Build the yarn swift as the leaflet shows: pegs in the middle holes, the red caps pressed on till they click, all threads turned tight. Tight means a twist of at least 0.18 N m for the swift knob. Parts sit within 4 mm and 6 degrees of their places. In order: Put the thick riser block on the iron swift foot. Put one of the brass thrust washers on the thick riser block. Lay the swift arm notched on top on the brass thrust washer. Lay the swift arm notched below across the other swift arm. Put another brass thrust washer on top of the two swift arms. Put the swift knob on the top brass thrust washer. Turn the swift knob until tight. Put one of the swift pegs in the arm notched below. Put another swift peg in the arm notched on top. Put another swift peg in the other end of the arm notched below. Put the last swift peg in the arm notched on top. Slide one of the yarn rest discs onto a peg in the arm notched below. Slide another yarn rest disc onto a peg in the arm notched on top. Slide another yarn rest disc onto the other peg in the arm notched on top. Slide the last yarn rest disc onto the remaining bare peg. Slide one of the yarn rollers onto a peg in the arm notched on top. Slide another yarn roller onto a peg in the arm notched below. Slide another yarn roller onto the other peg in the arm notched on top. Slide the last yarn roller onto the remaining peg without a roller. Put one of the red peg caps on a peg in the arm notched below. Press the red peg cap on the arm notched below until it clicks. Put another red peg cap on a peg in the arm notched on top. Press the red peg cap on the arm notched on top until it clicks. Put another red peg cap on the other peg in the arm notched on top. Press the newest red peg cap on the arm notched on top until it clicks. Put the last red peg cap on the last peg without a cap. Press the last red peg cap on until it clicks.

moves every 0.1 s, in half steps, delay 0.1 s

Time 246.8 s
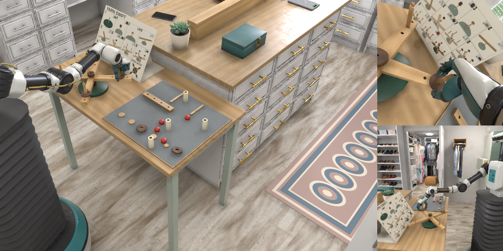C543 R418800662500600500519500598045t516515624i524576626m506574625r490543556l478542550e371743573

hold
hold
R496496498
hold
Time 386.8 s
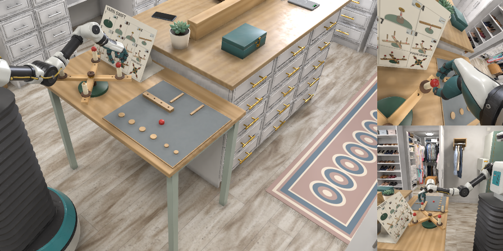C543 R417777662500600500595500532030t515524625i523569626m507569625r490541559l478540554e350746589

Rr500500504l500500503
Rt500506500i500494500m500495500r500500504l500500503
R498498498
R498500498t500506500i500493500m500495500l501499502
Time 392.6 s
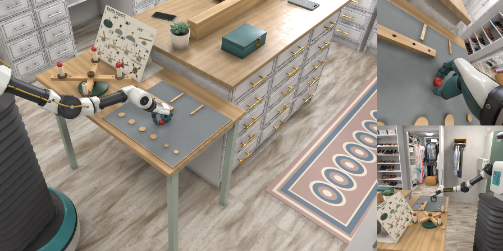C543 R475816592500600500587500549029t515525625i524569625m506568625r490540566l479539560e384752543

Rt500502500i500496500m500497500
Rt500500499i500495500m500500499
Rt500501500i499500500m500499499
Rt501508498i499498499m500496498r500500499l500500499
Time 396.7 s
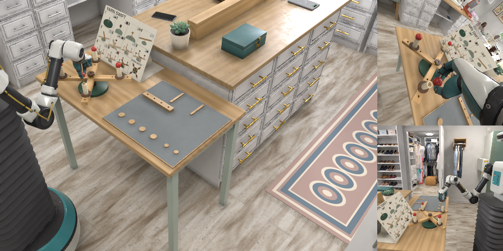C543 R380771624501600501493499600020t514529624i524564625m505563625r490543556l478542551e350773550

R498496500500500500500
hold
hold
hold
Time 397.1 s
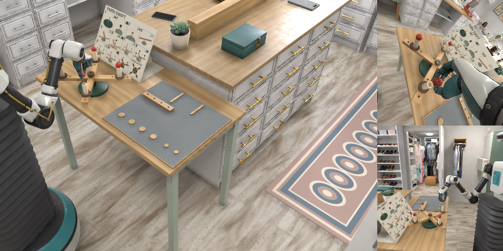C543 R380771624500600500493500600020t514529624i524564625m505563625r490543556l478542551e350772550

R498518500
R500536502
R500540502
R498528500
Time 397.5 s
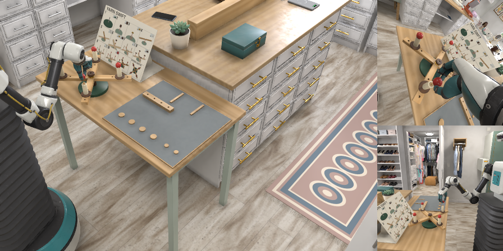C543 R380775624500600500493500600020t514529624i524564625m505563625r490543556l478542551e349773548

R498518500
R498510500
R498504500
R496504500
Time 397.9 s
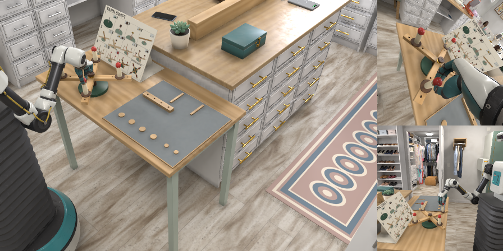C543 R381780625500600500493500600020t514529624i524564625m505563625r490543556l478542551e347774546

R496506500
R498506500
hold
R498500498
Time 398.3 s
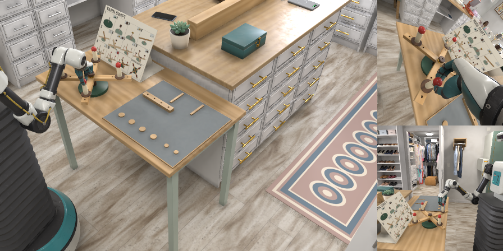C543 R381781625500600500493500600020t514529624i524564625m505563625r490543556l478542551e347775546

hold
hold
hold
R498494500t500509498i499496499m500496499
Rt500499500i500499500m500499500
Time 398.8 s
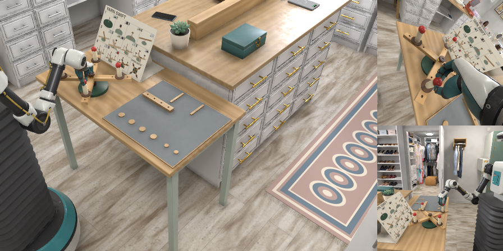C543 R381782624500600500493500600020t514529624i524564625m505563625r490543556l478542551e347775545

R498494500t500498500i500502500m500502500
R496492500t500497500i500504500m500504500
R496478502
R496468502
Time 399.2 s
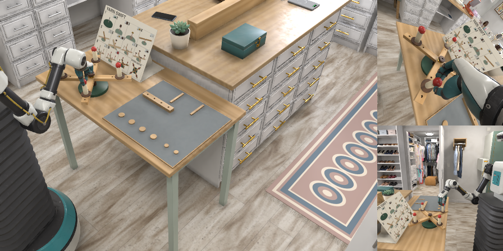C543 R381781624500600500493500600025t514526624i524566625m505566626r490543556l478542551e347775546

R498476502m500502500r500498503l500499501
R498488500r500497504l501498505
Rt501500500m501501499r500498506l500499504
Rl500499503
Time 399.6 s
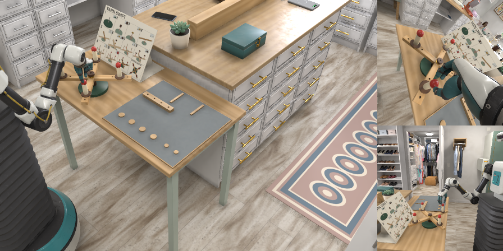C543 R381777625500600500493500600029t514525624i524568625m505569626r490541559l478540553e348774548

Rl500500502
R498498500t500505500i500496500m500496500r500500504l501499504
R498500500
Rt500505500i500496500m500496500
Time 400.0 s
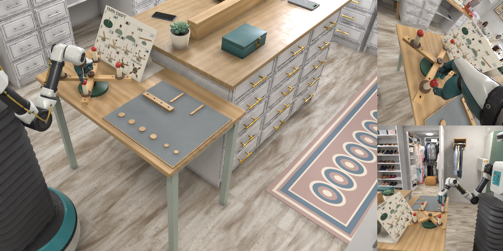C543 R381777625500600500493500600027t515526624i524568625m506568625r490540563l478539557e348774548

R498500500t500505500i500496500m500495500
R498500500t500504500i500496500
R496502500t500504500i500496500m500496500
R496506500t500504500i500496500m500495500
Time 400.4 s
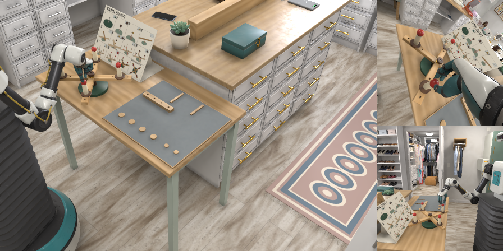C543 R381778625500600500493500600015t515532624i524562625m506562625r490540566l479539559e348774547

R496512500t500504500i500496500
R498516498t499500500i500496500m500501500
R498522498t500500499i500495500m500501500
R498524498t500503499i499500500m500499500
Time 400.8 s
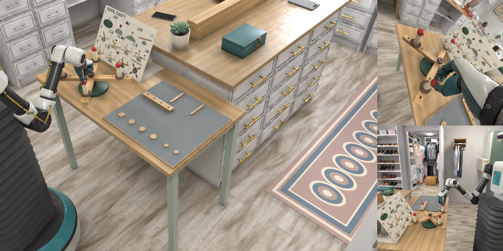C543 R381779625501600501493499600010t515533625i524558625m506559625r490540566l479539559e347774547

R498522500t502511497i499498499m500495499r500500499l500500499
Ri498498499r500500498
Rt502511498i499497499l500501498
Rr500500498
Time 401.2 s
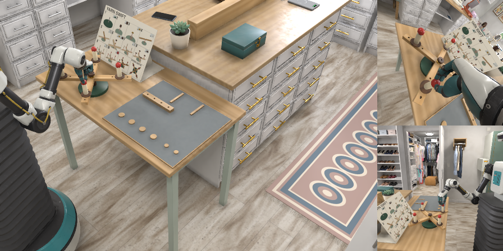C543 R381780625501600501493499600012t514533624i524558625m506561626r490540565l478539558e347774546

hold
hold
R498522500
R498524500
R498526500
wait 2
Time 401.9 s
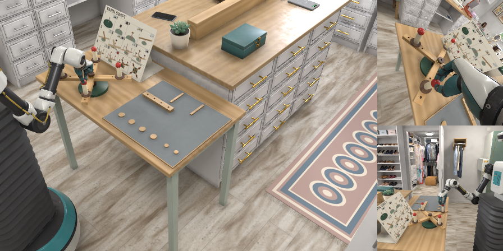C543 R381780625501600502493498600012t513533625i524558625m506562626r490540563l478540557e347774546

R498508500t501505499i500498500m500497499
R498488500t501500500i500499500m500499500
R498458500t500497500i500502500m500502500
R498428500t500495500i500505500m500504500
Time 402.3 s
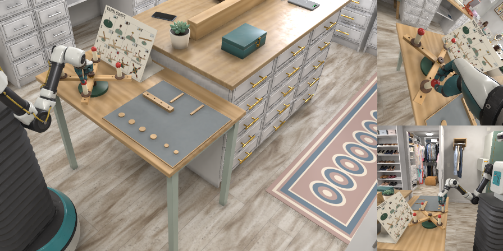C543 R381778625500600500493500600012t514533625i524558626m506561626r490540563l478540557e347774547

R496416500t500488500i500514500m500512500r500500501l500500501
R496418500t501478500i499520500m500521499r500500502
R496436500t501480500i500522500m500519499
R498456500r500500502l501500501
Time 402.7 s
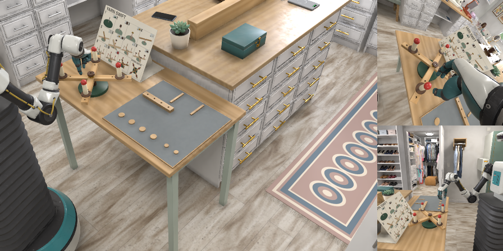C543 R381762625500600501493500600044t514517625i524575626m506578626r490540564l478540558e352770554

R498478500
hold
Rt501500500l500499501
hold
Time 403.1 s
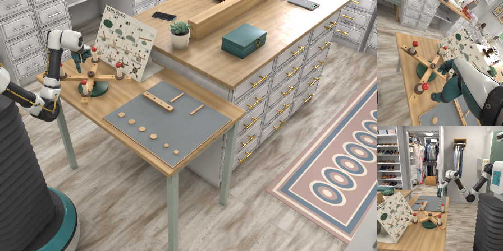C543 R381759625500600500493500600063t514508625i524585626m507585625r490540566l479540559e355768557

hold
hold
hold
hold
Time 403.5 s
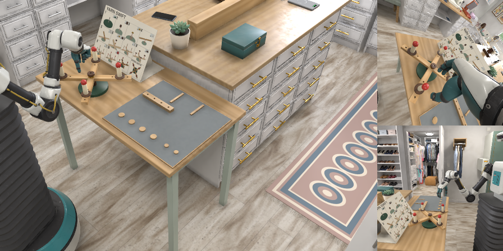C543 R381759625500600500493500600062t515508625i524585626m507585625r490540566l478539560e355768557

hold
hold
hold
hold
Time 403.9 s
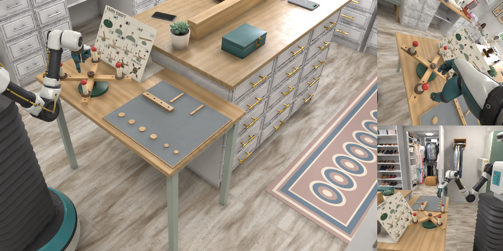C543 R381759625500600500493500600062t515508625i524585626m507585625r490540566l478539560e355768557

done
